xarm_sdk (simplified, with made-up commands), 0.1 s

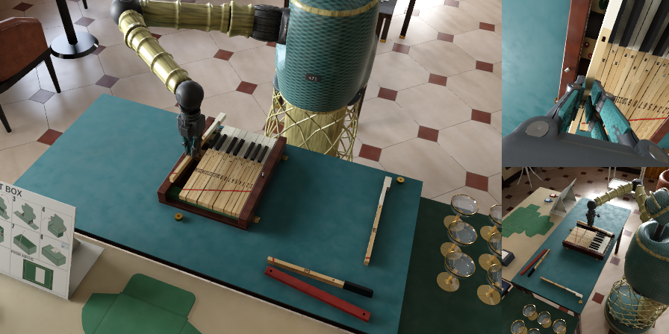R 606 -332 925, 4 -2 -100, 13 99 -1, 11. Base. Camera 1642 159 2050, -66 -18 -73, -28 96 2
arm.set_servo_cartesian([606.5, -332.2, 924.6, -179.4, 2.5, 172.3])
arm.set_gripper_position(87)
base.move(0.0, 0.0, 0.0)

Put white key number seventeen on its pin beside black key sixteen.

arm.set_servo_cartesian([615.0, -321.0, 913.2, -179.8, 3.4, 175.8])
arm.set_gripper_position(0)
base.move(0.1, 0.0, 0.0)
